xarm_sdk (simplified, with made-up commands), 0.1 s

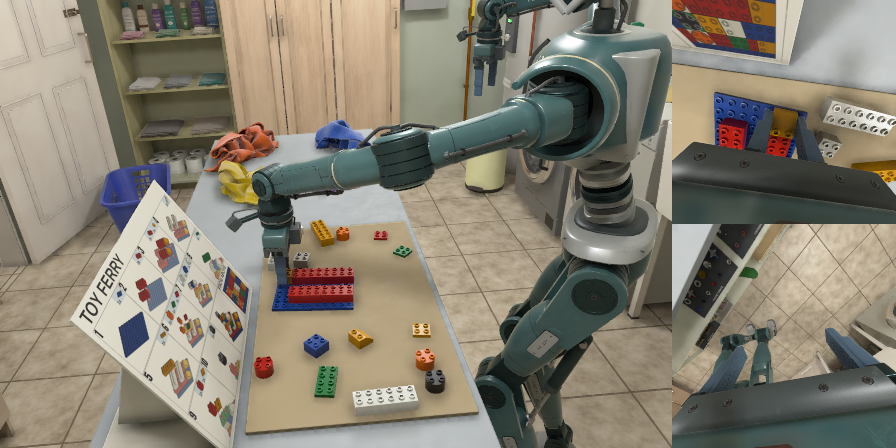R 345 -334 249, 0 0 -100, 0 -100 0, 110. L 503 460 34, 0 -1 -100, 50 -87 1, 31. Base. Camera -108 1189 644, 48 -74 -47, -85 -52 -5
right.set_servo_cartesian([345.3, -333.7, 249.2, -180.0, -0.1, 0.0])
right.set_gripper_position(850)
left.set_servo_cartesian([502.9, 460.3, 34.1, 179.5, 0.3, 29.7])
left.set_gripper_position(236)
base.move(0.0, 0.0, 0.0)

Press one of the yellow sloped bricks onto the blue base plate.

right.set_servo_cartesian([346.3, -333.0, 249.0, -180.0, 0.0, 0.0])
left.set_servo_cartesian([502.9, 460.3, 19.1, 179.5, 0.4, 29.7])
left.set_gripper_position(158)
base.move(0.0, 0.1, 0.0)
